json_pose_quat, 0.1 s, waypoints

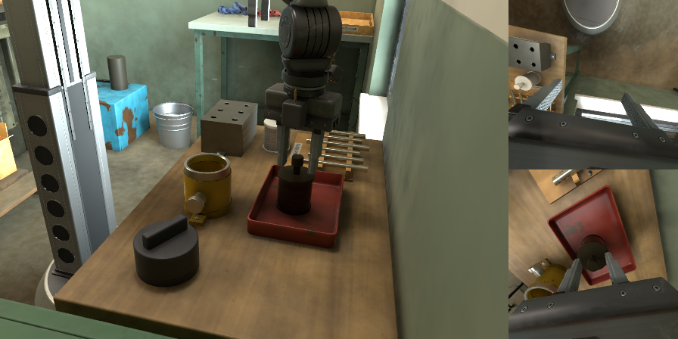R 647 -362 92, 0 0 -100, 98 -19 0, 44. L 442 118 242, 0 0 -100, 0 100 0, 110. Camera 738 -982 403, -23 85 -47, 96 27 4
{"right": {"position": [0.647, -0.362, 0.092], "rotation": [0.001, -0.772, -0.636, -0.002], "gripper": 0.044}, "left": {"position": [0.442, 0.118, 0.242], "rotation": [0.000, 0.000, -1.000, 0.000], "gripper": 0.110}}

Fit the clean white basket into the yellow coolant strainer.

{"right": {"position": [0.647, -0.362, 0.097], "rotation": [0.000, -0.771, -0.636, 0.000]}}
